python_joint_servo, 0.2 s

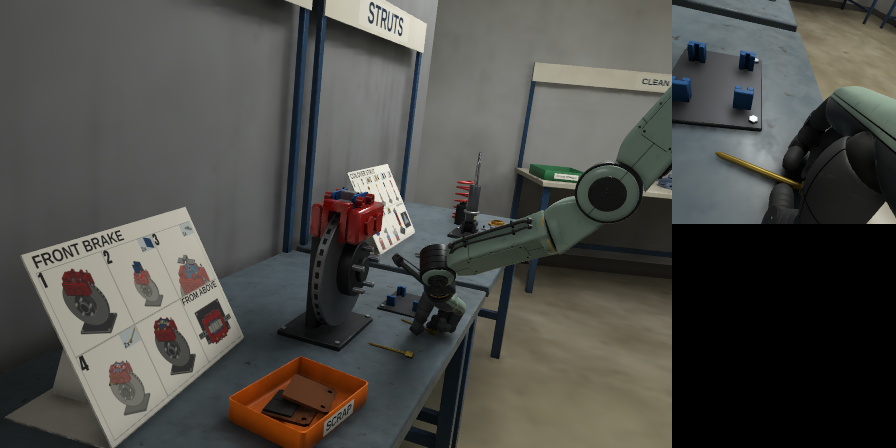R joints -17 22 39 -47 -65 136, 624 11 717, 34 -1 -94, -1 -100 0, 8, tips 23 37 128, 24 76 131, 8 52 89, -13 48 80. Torso joints 769. Base. Camera -88 1060 1241, 69 -69 -22, -69 -71 9
arm.servo_j([-0.293, 0.388, 0.684, -0.814, -1.131, 2.374])
arm.gripper.move(0.008)
arm.move_thumb(0.023, 0.037, 0.128)
arm.move_index(0.024, 0.076, 0.131)
arm.move_middle(0.008, 0.052, 0.089)
arm.move_ring(-0.013, 0.048, 0.080)
torso.move(0.769)
base.move(0.000, 0.000, 0.000)

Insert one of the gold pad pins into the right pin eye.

arm.servo_j([-0.293, 0.389, 0.681, -0.812, -1.130, 2.373])
arm.gripper.move(0.007)
arm.move_thumb(0.022, 0.038, 0.129)
arm.move_index(0.024, 0.074, 0.131)
arm.move_middle(0.008, 0.053, 0.090)
arm.move_ring(-0.014, 0.049, 0.080)
